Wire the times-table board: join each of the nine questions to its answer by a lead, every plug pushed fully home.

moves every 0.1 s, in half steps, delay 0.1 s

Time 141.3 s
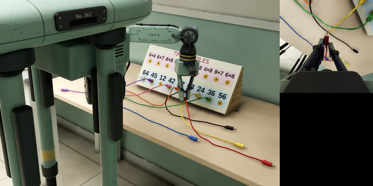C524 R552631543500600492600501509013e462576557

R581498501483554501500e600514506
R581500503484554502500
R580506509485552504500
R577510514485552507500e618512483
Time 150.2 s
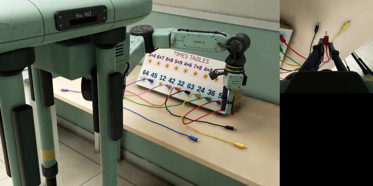C524 R585630517497600499497499400013e506577553

R447464611499456516500
R446464610498458514500e450464503
R446464610497458515500e455450497
R446464607497458515500e464460495
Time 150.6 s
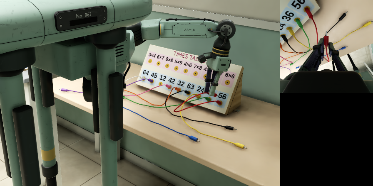C524 R575623538488599496525499403013e493571555

R447462609495458514500e470478498
R447464609494458512500e477490500
R450466609493458513500e492492499
R457472609493460513500e510496497
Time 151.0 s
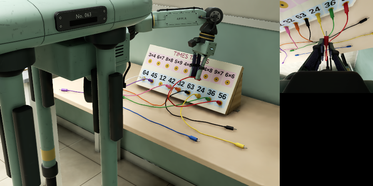C524 R562614564481597485557499418013e486565555

R483494599493462510500e540506497
R514518580495468509500e567508489
R527528558499482506500e570508489
R527524535e550512492
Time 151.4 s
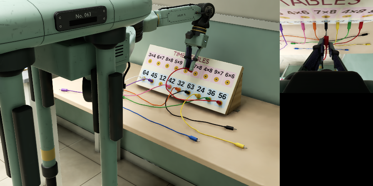C524 R560614584479594473577499436013e494566554

R516514518e525510496
Re510504500
hold
R502502499500500500500
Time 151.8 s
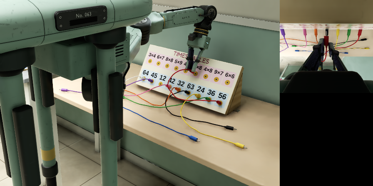C524 R563616587479594475577500436013e501568552

hold
R507504502
R509506505
R512510509
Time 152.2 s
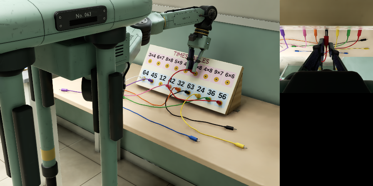C524 R563617587479594474577500436013e502568552

R510510510
R505506506
hold
hold
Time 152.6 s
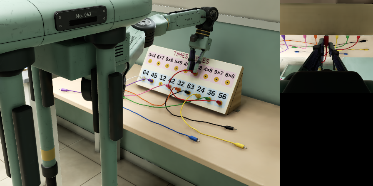C524 R565618589478594474577500436013e505570552

R510508510
R515514516
R515514516
R515516516
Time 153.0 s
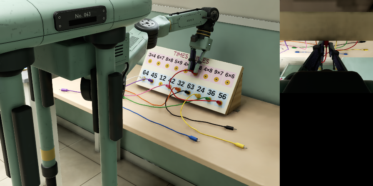C524 R566619590478594474577500436013e509571551

hold
hold
R502506503
R499502498
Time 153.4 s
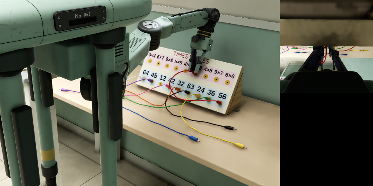C524 R566619591478594474577501436013e512572550

hold
hold
R502500499
hold
R502500499500502500513
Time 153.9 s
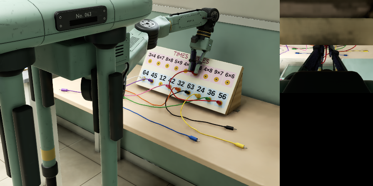C524 R566619591479594475577500436013e509571551

hold
hold
hold
hold
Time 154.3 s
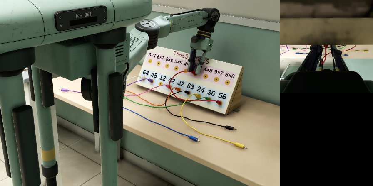C524 R567619590478594475576500435026e509571551

hold
R499496498
R502468496500506497500
R509442488502512496500e501464489
R519442453507526492500
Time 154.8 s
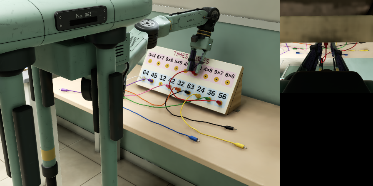C524 R567617590479594475575500434026e509570550

R527458416510538490500
R530476391510546487500
R531492383507548487500e457468500
R533500376507550487500
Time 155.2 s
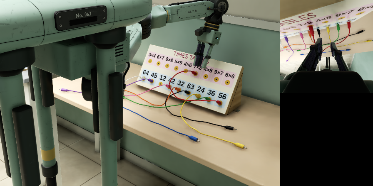C524 R572608575481597487556500417026e500561550

R534500370506550485500
R534500370502550483500e492492499
R533500376499548483500e503494498
R535502375499550483500e510500497
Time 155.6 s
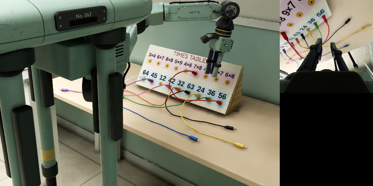C524 R579607548488599498523501403026e496557550

R535508375499550483500e523508497
R535526375497550482500e526518500
R532548384495550484500
R528574398494550482500
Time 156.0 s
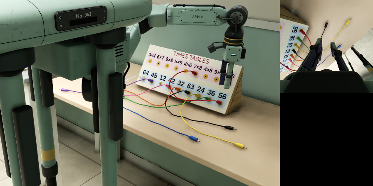C524 R586610522500600501486501401026e500558549

R523590415492548483500e521562514
R519596427491546485500e520566513
R518590441492542486500e520568510
R513572455493532490500e512554509
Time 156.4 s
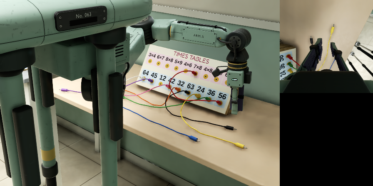C524 R590627502511599494453500412026e505569551

R508550468495522494500
R505528484496512495500
hold
R500502500
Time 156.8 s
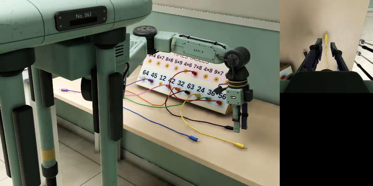C524 R593639495515598488437500422026e508578552

hold
R500502500
R501518502
R501538502
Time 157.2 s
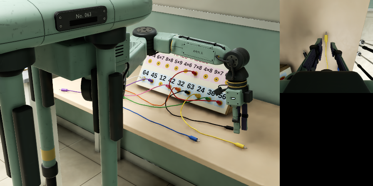C524 R593639495515598488437500422026e508578552

R500554500500502500500
R498562501e500528503
R500552500e501520502
R500536500
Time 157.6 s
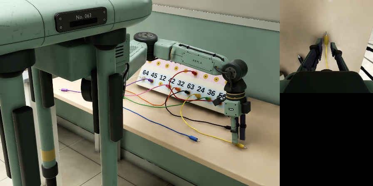C524 R593651495515598488437500423026e508584553

R500520500
hold
hold
R500506500498500501474
hold
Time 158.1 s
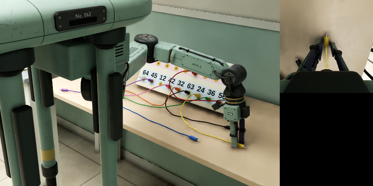C524 R593654495515598488437500423026e509586553

hold
hold
hold
hold
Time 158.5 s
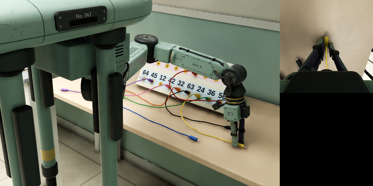C524 R593654496515598488437500423014e509586553

hold
hold
R497494500501498502500
R495466504501494502500
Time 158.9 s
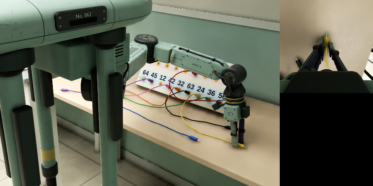C524 R593654495515598488437500422013e509586553

R494430512502486503500e492454499
R488400524505474509500e491430495
R483386533507464512500e488424491
R479386541505458514500e484428489
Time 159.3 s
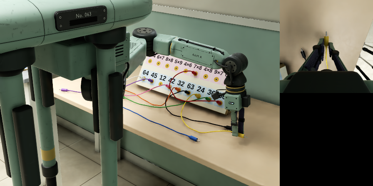C524 R591641498513599491446500416013e507577552

R473392551505458514500e479432489
R466402564504458515500e467436490
R458420580504458515500e458448495
R450442596502456516500e449462499
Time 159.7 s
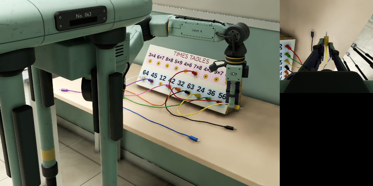C524 R586618509506600498473500404013e502563551

R445466605502458516500e447476503
R441486611501458517500e446488506
R443496612499458516500e449494506
R443500610498458514500e456500506
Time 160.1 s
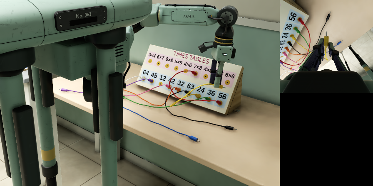C524 R574609530495600499505499400013e490557551

R441502611498458514500e461502505
R441502611497458515500e470502503
R443502612497458515500e477504503
R443500612495458514500e484506502
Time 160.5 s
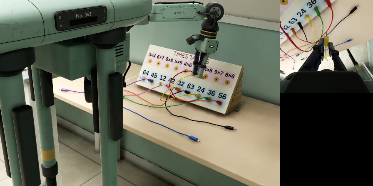C524 R562609554485599493535499406013e481557552

R444502611494458512500e494510505
R447504611494458512500e508516507
R462512608494460512500e528522506
R492524592493464510500e560532506
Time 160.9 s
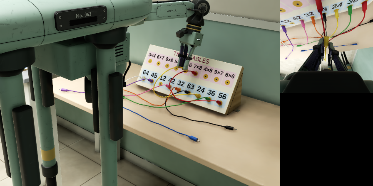C524 R550610578480596482563499422013e480560553

R518532572496474508500e578536503
R527532548499488506500e568530496
R525524529
R515512513
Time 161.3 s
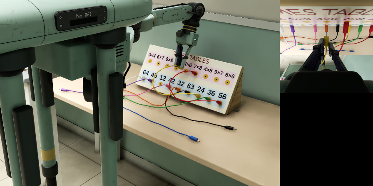C524 R551615594479594473577500436013e493567554

hold
R502500499502500499500
hold
hold
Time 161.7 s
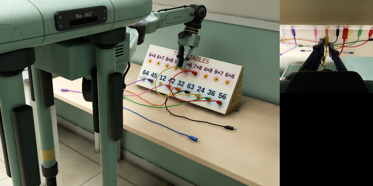C524 R553617595479594475577500436013e496568554

hold
R504502505
R509506508
R511510511
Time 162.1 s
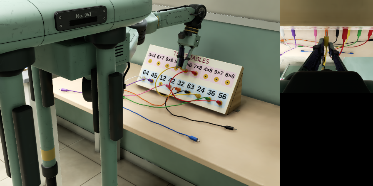C524 R553617596479594475577500436013e497568554

R511508511
R506506508
hold
hold
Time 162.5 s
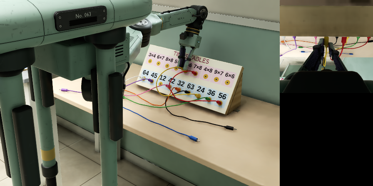C524 R555618597478594474577500436013e502570553

R509508511
R515514516
R515514516
R515516516
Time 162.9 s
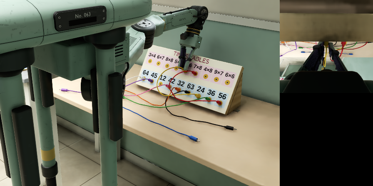C524 R556619599478594473577500436013e505572552

hold
hold
R505506504
R503502500
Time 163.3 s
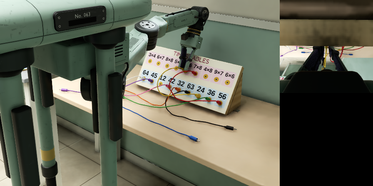C524 R556619599477594473577500436013e508573551

R502502499
hold
hold
R503502500500500497513
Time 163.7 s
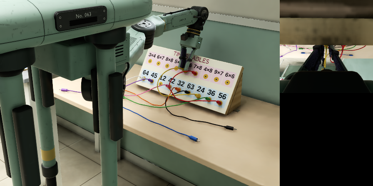C524 R556619599478594474577500436013e505572552

hold
hold
R498500501500500500500
R498494501
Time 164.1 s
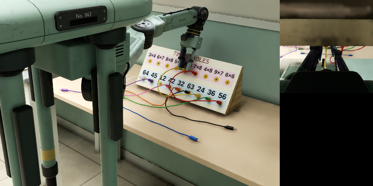C524 R556620599479594475577500436026e505572552

R497470502502494499500
R490444503503486498500
R459442499508472494500e422456510
R427458493512458493500e358450516
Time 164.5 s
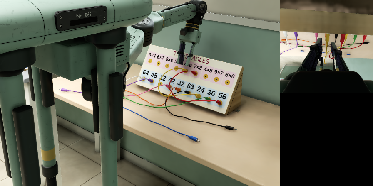C524 R555612600482595475581500442026e504569552

R397474488515448493500e322454508
R385488485517442492500e319458491
R381498483517442492500
R378502483516440495500
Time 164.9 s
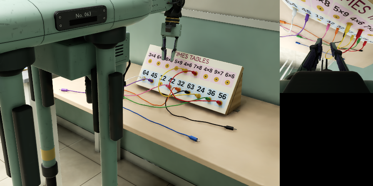C524 R533607597495599483597501476026e470559553

R378502483517442499500e356494454
R377504484517442502500e368514453
R383518486517442502500e383522449
R389536487516442505500
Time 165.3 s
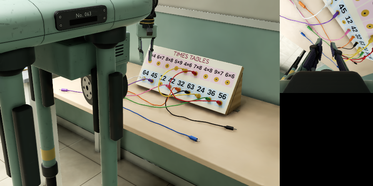C524 R508608594501600497598500519026e439557543

R410564488516444508500e424530460
R435592492515444509500e445544477
R461602495515446509500
R476594498513452510500
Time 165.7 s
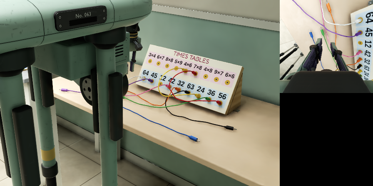C524 R490624592494600508582500558026e421563534

R485576497510462510500
R490556497505474506500
R494530499502486503500
R500510500501494502500e504496502
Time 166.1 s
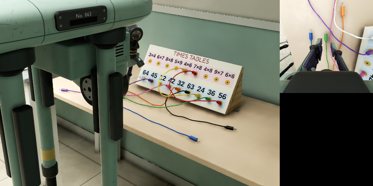C524 R487639591486598512565500576026e420568535

hold
R500500500
hold
hold
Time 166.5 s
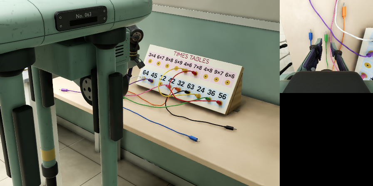C524 R487639591485598512563500577026e421567536

R500520500
R499542498
R499558498
R500562500e502526509
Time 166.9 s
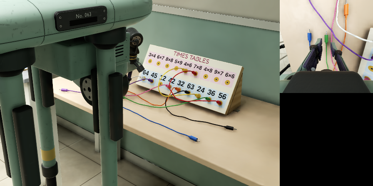C524 R487645591485598512563500577026e420570536

R500552500
R500534500
R499516498
hold
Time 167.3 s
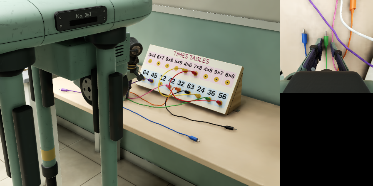C524 R487654591486598512564500577026e421575538

hold
hold
R500508500498500501474
hold
hold
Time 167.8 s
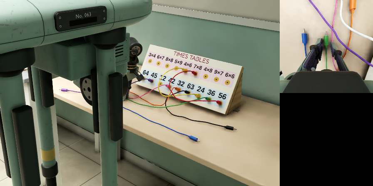C524 R487654591486598513564499577024e420575538

hold
hold
hold
hold
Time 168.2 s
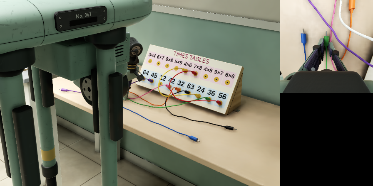C524 R488654592486598513564499577013e421575538

hold
R497490492
R499464488497504500500
R509446465496514498500
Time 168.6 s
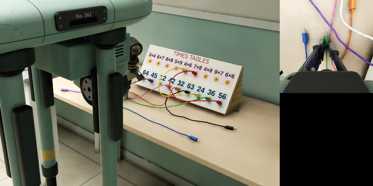C524 R487652591486598512564500577013e420575538

R522450427494526495500e480472475
R533466399491534492500e474478470
R535476388491534492500e474492472
R538478385488536491500e481496479
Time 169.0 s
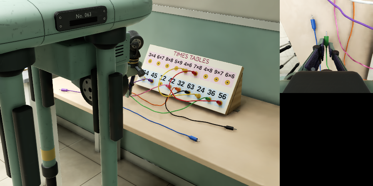C524 R492643575492599511577500563013e416569532

R543474386487536493500e491494489
R553464399486536495500e508492507
R564450410486536495500e527488522
R573438424486536495500e543482533
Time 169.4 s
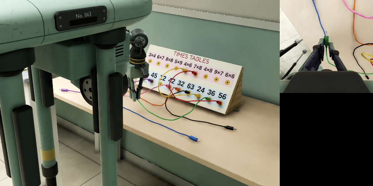C524 R502636552498600504591500541013e414568530

R578430440486536495500e556480540
R582424449488536497500e569478548
R586424454488536497500e579476547
R592430462486536498500e593478549
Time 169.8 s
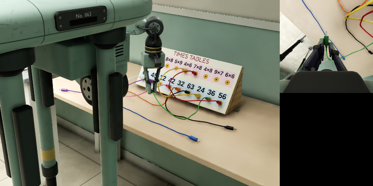C524 R516623541500600497598500519013e425563538

R600440476486536498500e609484550
R610456496487536500500e622492550
R616476517487536500500e628504545
R616490529488536501500
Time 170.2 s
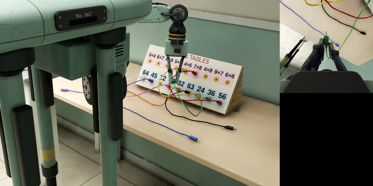C524 R540610536498599486599501489013e448559548

R614498536490536500500
R615500541491536502500
R614502543490536503500e639518504
R615502545491536505500
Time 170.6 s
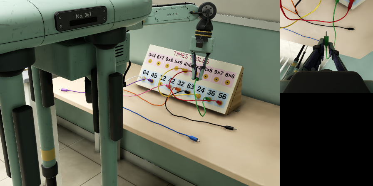C524 R564609544491597478593500463013e476564555

R613506545492534503500
R601516546492532503500e638512462
R581528553495530504500e624506455
R556532550498522501500e594512461
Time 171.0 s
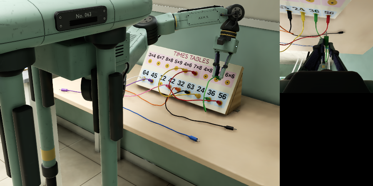C524 R586611553481594473581500442013e508567550

R537528542
R522520529503502500500
hold
hold
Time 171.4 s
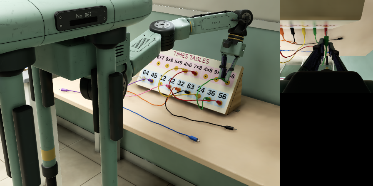C524 R594616561479594474577500436013e523570543

hold
hold
hold
R503506508
